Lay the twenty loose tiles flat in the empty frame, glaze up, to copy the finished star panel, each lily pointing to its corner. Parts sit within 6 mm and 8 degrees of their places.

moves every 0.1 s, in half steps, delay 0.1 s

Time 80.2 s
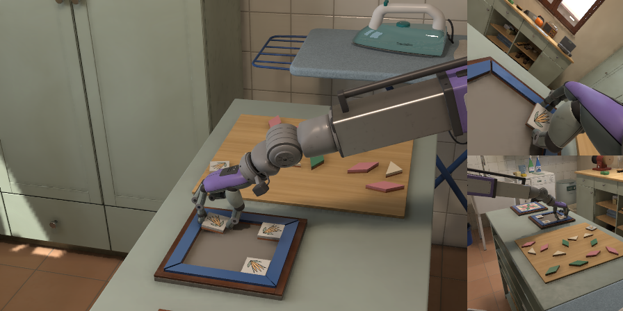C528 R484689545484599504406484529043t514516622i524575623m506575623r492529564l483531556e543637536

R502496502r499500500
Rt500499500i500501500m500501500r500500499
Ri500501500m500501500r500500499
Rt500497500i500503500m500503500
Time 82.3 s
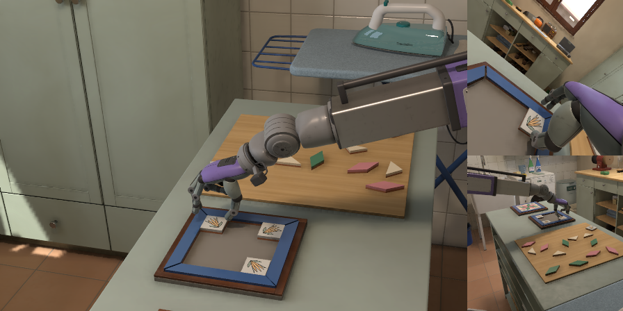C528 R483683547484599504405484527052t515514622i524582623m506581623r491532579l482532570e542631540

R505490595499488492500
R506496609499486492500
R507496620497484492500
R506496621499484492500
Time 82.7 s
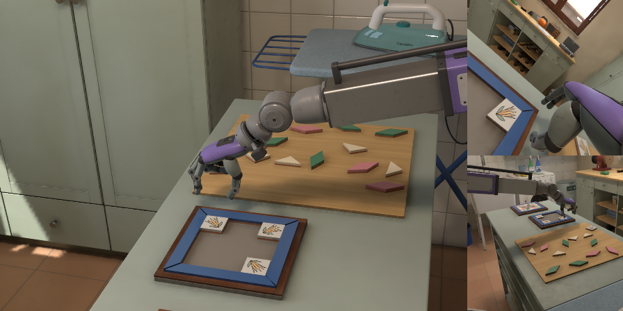C528 R484681566489599502403489519055t515512622i524583623m506583623r491532579l482532570e540628560

R506496621499484490500
R504498621499484490500
R505504613499484492500
R504514603501486492500
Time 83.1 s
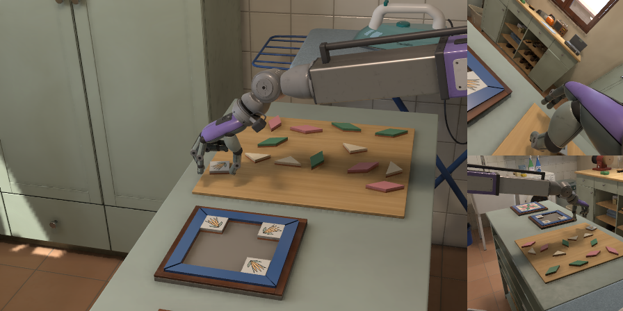C528 R484681590496600500400496508055t515512622i524583623m506583623r491532579l482532570e537627584

R505520583501488494500
R503518559500492496500
R504510535500496498500
R504502515
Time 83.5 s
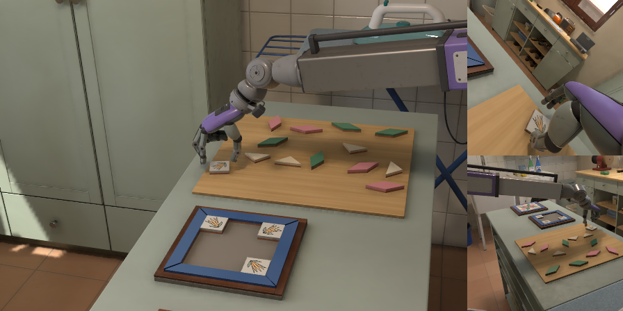C528 R484685605499600500400499501055t515512622i524583623m506583623r491532579l482532570e534630597

hold
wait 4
R502498498
hold
hold
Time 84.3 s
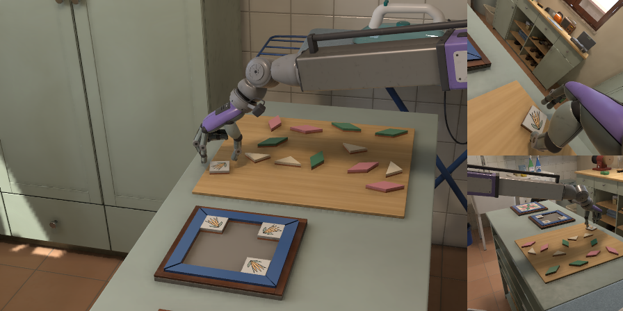C528 R485686605500600500400500501055t515512622i524583623m506583623r491532579l482532570e535630598

hold
R502506500
R502514500
R502524500
R502526500
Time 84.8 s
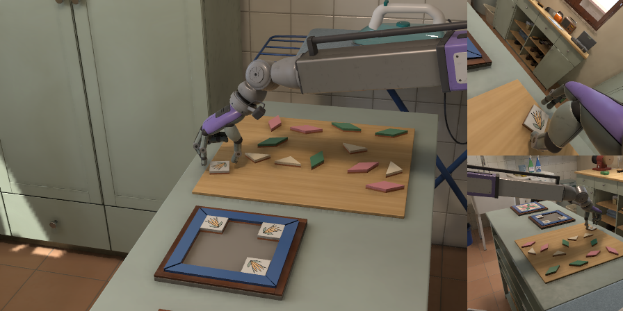C528 R485688605500600500400500501055t515512622i524583623m506583623r491532579l482532570e534632598

R502518500
hold
hold
Rt500502500m500498500
Rt500506500i500496500m500494500
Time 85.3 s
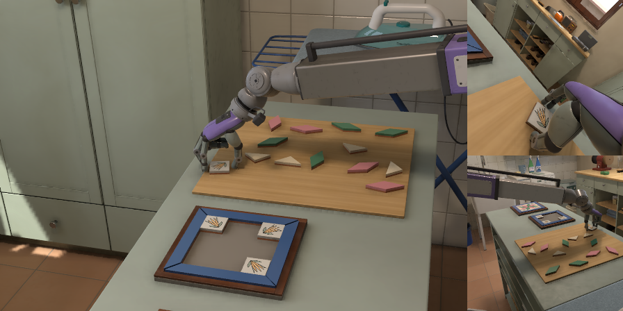C528 R485691605500600500400500501055t515512622i524583623m506583623r491532579l482532570e534635598

Rt500509500i500493500m500491500
Rt500510500i500490500m500494500
Ri500497500m500494500
Rt500497500i500498500m500498500
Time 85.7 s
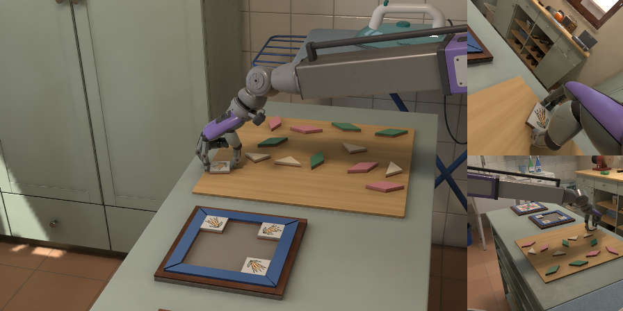C528 R485691605500600500400500501044t515518623i524577623m506576624r491532579l482532570e534635598

Rt500502499i499496500m500496499r500499498l501500499
Rt500506498i499494499m500494498r500499496l501499496
Rt501508498m500495498l502499496
Rt501511498i500494499m500493499r500499496l502499496
Rm500494499r500499496l502500496
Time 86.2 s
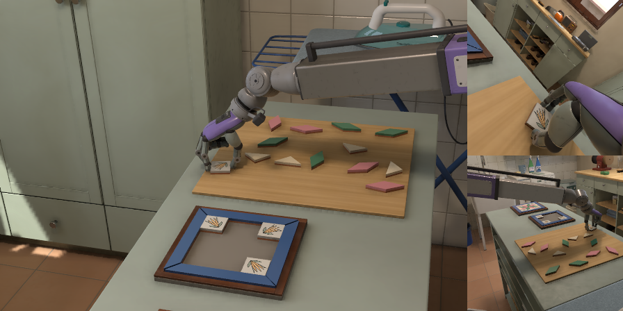C528 R485691605500600500400500501043t515516622i524574623m507574623r491531575l483531566e534635598

Rt500510499r500499496l501499496
Ri499495500r500499496l501499496
Rr500499496l500499496
R502492500
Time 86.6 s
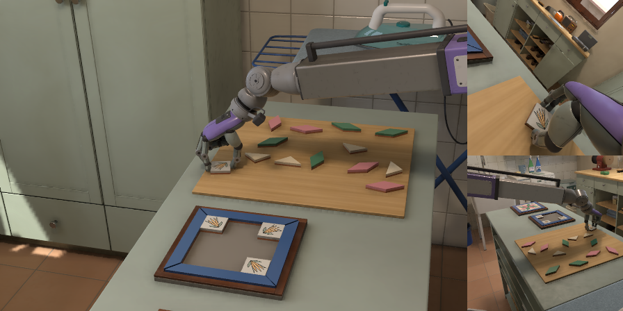C528 R485691605500600500400500501043t515516622i524574623m507574623r492529571l484530561e534635598

R502478500r500499496
R501468492t501510498r500499496l501501498
R500464480
R497466459500502502500r500500496l500501499
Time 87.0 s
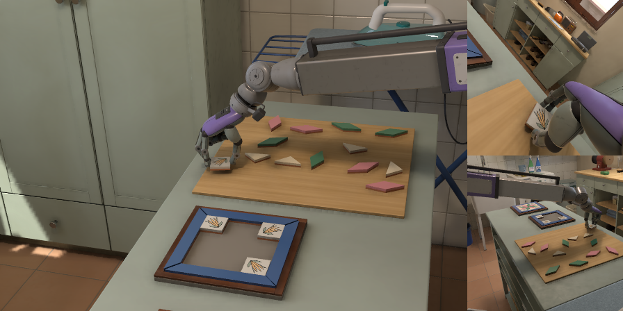C528 R485686604500600500400500501043t515516622i524574623m507574623r492528567l484530558e534631596

R495470435500506504500
R494476415502508504500
R491486398502508504500
R490494392501510506500r500501497l501500500
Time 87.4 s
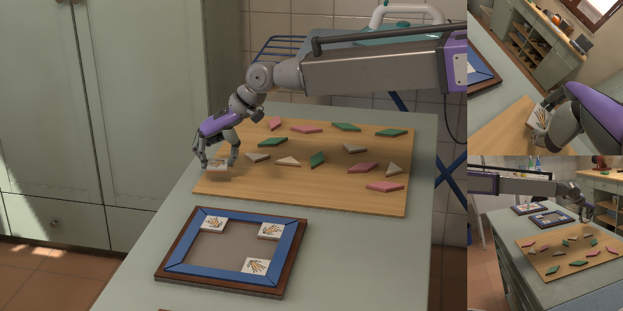C528 R483682589497600501400497505043t515516622i524574623m507574623r492528565l483531557e535627581

R491498388499510506500
R490498390499510506500
R490498390499508506500
R490498390501508506500
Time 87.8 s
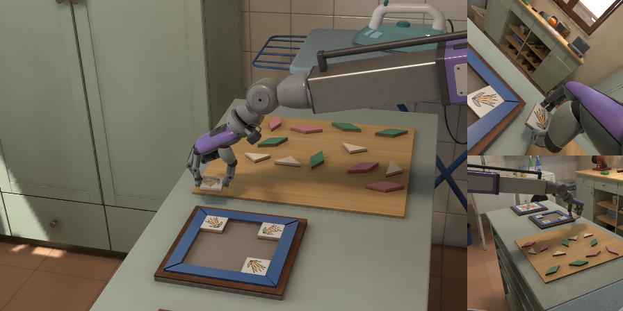C528 R481682566493600501401493512043t515516622i524574623m507574623r492529564l483531556e536628560

R492498390501508506500
R491498388499510506500
R490498390499510506500
R491496388499508506500
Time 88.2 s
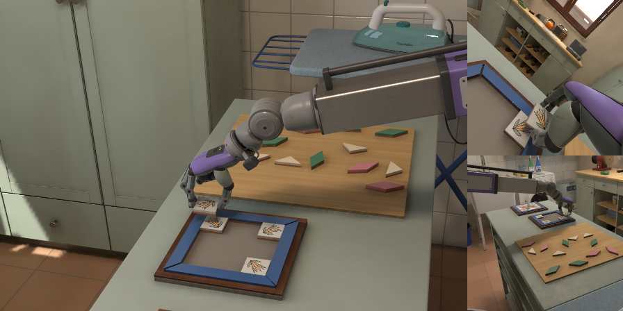C528 R479682545490599502402489518043t515516622i524574623m507574623r492529564l483531556e536629539

R491496388501508506500
R492502396501508506500
R492512407501508506500
R494518425500506504500
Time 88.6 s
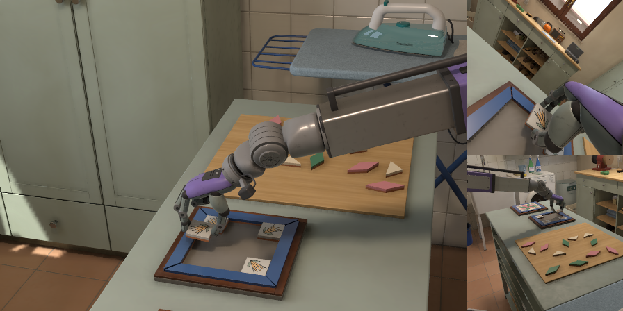C528 R477683524486599504404485524043t515516622i524574623m507574623r492529564l483531556e536631520

R496516445500504502500
R499508470
R502502486500502502500
hold
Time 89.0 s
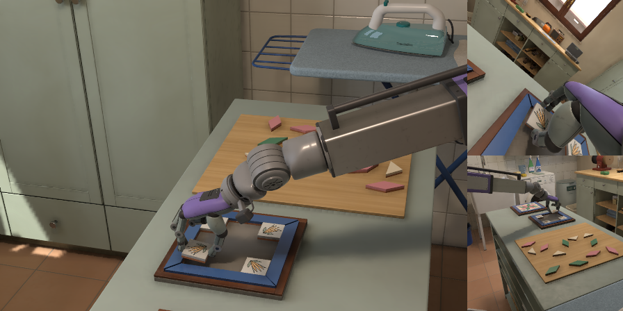C528 R476686516485599504405484526043t515516622i524574623m507574623r492529564l483531556e535634512

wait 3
R502496502
R502496504
hold
hold
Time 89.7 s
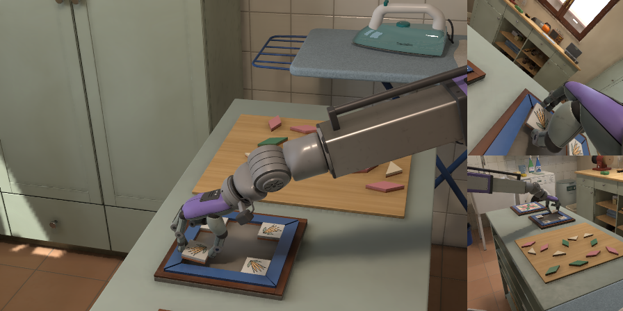C528 R476686516485599504405484526043t515516622i524574623m507574623r492529564l483531556e535634513

hold
R502500500
R502504500498500500500
R504512500
R502516502
